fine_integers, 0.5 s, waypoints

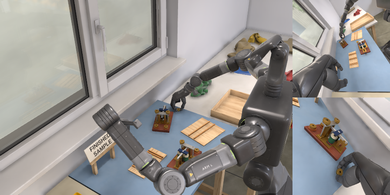R 542 -347 17, 0 0 -100, 87 49 0, 16, tips 15 29 125, 24 60 125, 7 61 125, -10 41 57, -21 40 52. L 450 378 344, 0 -1 -100, -26 97 -1, 17, tips 15 -24 124, 15 -69 126, 7 -43 74, -10 -40 66, -21 -40 59. Base. Camera -118 1156 1167, 43 -72 -54, -87 -49 -4
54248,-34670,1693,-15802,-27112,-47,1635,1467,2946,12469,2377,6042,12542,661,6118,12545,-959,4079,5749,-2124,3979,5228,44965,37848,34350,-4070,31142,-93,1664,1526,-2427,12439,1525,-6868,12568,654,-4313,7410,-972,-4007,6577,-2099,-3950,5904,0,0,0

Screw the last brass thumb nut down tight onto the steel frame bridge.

53666,-33678,8466,-14790,-27686,-75,178,1752,5362,11614,2166,5004,12164,592,4975,12048,-1058,4172,5661,-2132,4094,5118,44926,37842,34382,-4069,31140,-105,1694,1539,-2414,12441,1518,-6844,12563,648,-4329,7347,-981,-4026,6535,-2071,-3953,5908,1,2,-2
